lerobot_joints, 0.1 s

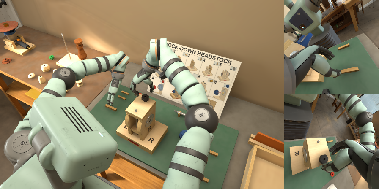R joints 114 26 -75 58 -86 107 83, 496 51 271, 11 -19 -98, -51 83 -21, 46, tips 12 10 104, 20 68 105, 5 68 105. L joints 96 45 -98 52 -101 140 -3, 513 252 101, -11 15 -98, 91 41 -4, 44, tips 12 -11 105, 20 -67 105, 6 -68 105. Torso joints 241. Base. Camera -18 -257 908, 58 36 -74, 50 -87 -3
{"right_j1.pos": 114.1, "right_j2.pos": 26.2, "right_j3.pos": -75.2, "right_j4.pos": 57.8, "right_j5.pos": -86.4, "right_j6.pos": 107.2, "right_j7.pos": 83.1, "right_grip.pos": 57, "right_thumb_x.pos": 12.4, "right_thumb_y.pos": 9.9, "right_thumb_z.pos": 104.4, "right_index_x.pos": 19.7, "right_index_y.pos": 68.1, "right_index_z.pos": 104.9, "right_middle_x.pos": 5.2, "right_middle_y.pos": 68.1, "right_middle_z.pos": 105.0, "left_j1.pos": 95.8, "left_j2.pos": 45.1, "left_j3.pos": -98.3, "left_j4.pos": 51.9, "left_j5.pos": -100.8, "left_j6.pos": 140.1, "left_j7.pos": -3.0, "left_grip.pos": 55, "left_thumb_x.pos": 12.5, "left_thumb_y.pos": -10.8, "left_thumb_z.pos": 104.5, "left_index_x.pos": 19.9, "left_index_y.pos": -67.3, "left_index_z.pos": 105.2, "left_middle_x.pos": 5.5, "left_middle_y.pos": -68.1, "left_middle_z.pos": 105.1, "t1.pos": 240.6, "forward.pos": 0.0, "left.pos": 0.0, "turn_left.pos": 0.0}

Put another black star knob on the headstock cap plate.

{"right_j1.pos": 114.1, "right_j2.pos": 26.2, "right_j3.pos": -75.2, "right_j4.pos": 57.8, "right_j5.pos": -86.4, "right_j6.pos": 107.2, "right_j7.pos": 83.2, "right_grip.pos": 57, "right_thumb_x.pos": 12.4, "right_thumb_y.pos": 9.9, "right_thumb_z.pos": 104.4, "right_index_x.pos": 19.6, "right_index_y.pos": 68.0, "right_index_z.pos": 104.9, "right_middle_x.pos": 5.1, "right_middle_y.pos": 68.7, "right_middle_z.pos": 104.8, "left_j1.pos": 90.4, "left_j2.pos": 44.6, "left_j3.pos": -86.7, "left_j4.pos": 47.0, "left_j5.pos": -94.4, "left_j6.pos": 130.5, "left_j7.pos": 16.9, "left_grip.pos": 55, "left_thumb_x.pos": 12.3, "left_thumb_y.pos": -10.8, "left_thumb_z.pos": 104.5, "left_index_x.pos": 19.9, "left_index_y.pos": -67.1, "left_index_z.pos": 105.2, "left_middle_x.pos": 5.6, "left_middle_y.pos": -68.7, "left_middle_z.pos": 105.1, "t1.pos": 240.6, "forward.pos": 0.0, "left.pos": 0.2, "turn_left.pos": 0.0}
